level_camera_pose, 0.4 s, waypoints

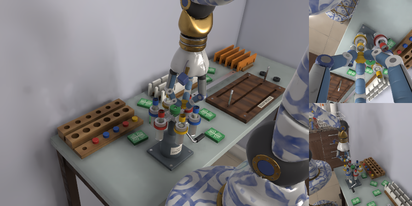R 97 403 577, 0 100 1, -70 0 72, 14, tips 0 -15 146, 13 8 146, -13 7 146. Base. Camera 653, 3 58 81, 100 -5 0
R524601394500600501430500572014t500500500i500500500m500500500 B500500500

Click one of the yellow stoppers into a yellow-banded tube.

R524605394500600501430500572016t500523486i470482475m530483476
